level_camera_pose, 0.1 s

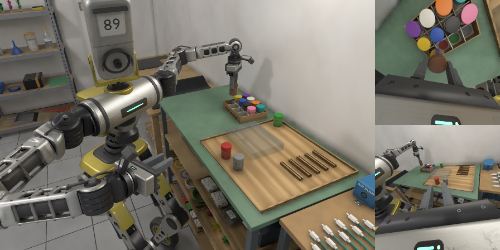R -83 437 553, 61 17 77, 79 0 -62, 21. L 221 552 1326, 0 100 0, -46 0 -89, 43. Base. Camera 705, -2 51 86, 100 5 0
R479609388561517577579500438021 L555638581500600500454500411043 B500500500

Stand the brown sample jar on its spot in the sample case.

R479609388561517577578500438021 L552641587500600500454500411038
